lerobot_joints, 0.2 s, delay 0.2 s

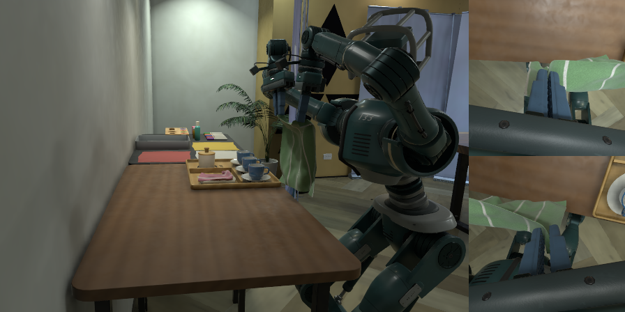R joints 118 40 -74 109 -53 98 -122, 337 -98 1085, 0 26 -97, 36 -90 -24, 9. L joints 126 33 -80 109 -58 104 -107, 335 91 1087, 13 -2 -99, -17 -99 0, 2. Torso joints 262. Base. Camera 693 1033 1185, -18 -96 -21, -98 18 2
{"right_j1.pos": 117.7, "right_j2.pos": 40.4, "right_j3.pos": -73.8, "right_j4.pos": 108.7, "right_j5.pos": -53.3, "right_j6.pos": 98.4, "right_j7.pos": -121.6, "right_grip.pos": 8, "left_j1.pos": 125.9, "left_j2.pos": 32.5, "left_j3.pos": -79.5, "left_j4.pos": 109.1, "left_j5.pos": -57.9, "left_j6.pos": 103.5, "left_j7.pos": -106.7, "left_grip.pos": 2, "t1.pos": 262.1, "forward.pos": 0.0, "left.pos": 0.0, "turn_left.pos": 0.0}

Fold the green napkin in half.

{"right_j1.pos": 114.3, "right_j2.pos": 40.8, "right_j3.pos": -75.4, "right_j4.pos": 109.6, "right_j5.pos": -57.2, "right_j6.pos": 96.4, "right_j7.pos": -123.2, "right_grip.pos": 4, "left_j1.pos": 122.4, "left_j2.pos": 33.1, "left_j3.pos": -81.3, "left_j4.pos": 110.1, "left_j5.pos": -62.0, "left_j6.pos": 101.4, "left_j7.pos": -108.0, "left_grip.pos": 0, "t1.pos": 262.1, "forward.pos": 0.1, "left.pos": 0.1, "turn_left.pos": 0.0}
